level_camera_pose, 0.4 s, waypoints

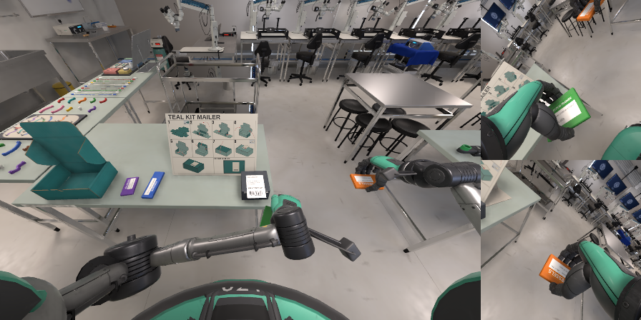R 423 444 327, 1 100 9, 1 -9 100, 50, tips 15 14 124, 21 79 126, 4 78 125, -13 78 122, -27 76 109. L 127 466 192, -6 100 2, -36 0 -93, 70, tips 14 -3 125, 21 -88 125, 4 -88 125, -12 -88 122, -27 -85 109. Base. Head 0 45. Camera 1425, 0 73 69, 100 0 0
R606611332501600509501491600050t500500500i500500500m500500500r500500500l500500500 L532617298494600502464500407070t500500500i500500500m500500500r500500500l500500500 B500500500 E500500

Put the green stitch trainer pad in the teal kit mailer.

R606611332501600509501491600036t500522496i500488498m501494499r501498499 L531617298495600502464500407055t501480500i499512499m500505500r500503500 B518611500 E497499
